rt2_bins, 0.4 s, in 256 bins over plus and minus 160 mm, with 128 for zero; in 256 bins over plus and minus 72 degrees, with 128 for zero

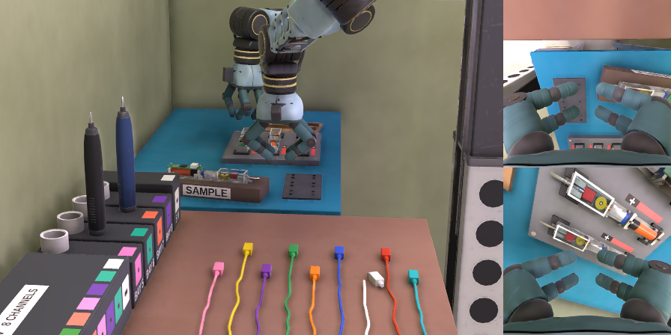R 404 -141 62, 7 4 -100, -46 89 0, 22, tips 19 -19 109, 19 19 109, -19 19 109, -19 -19 109. L 302 207 74, 0 0 -100, 100 -3 0, 20, tips 18 18 109, 19 -19 109, -19 -18 109, -19 18 109. Base. Camera 223 1682 526, 8 -95 -30, -100 -9 0

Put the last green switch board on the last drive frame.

0 120 73 130 129 128 47 204 128 128 128 128 128 128 128 128 128 128 128 128 128 128 128 128 128 128 209 128 128 128 128 128 128 128 128 128 128 128 128 128 128 128
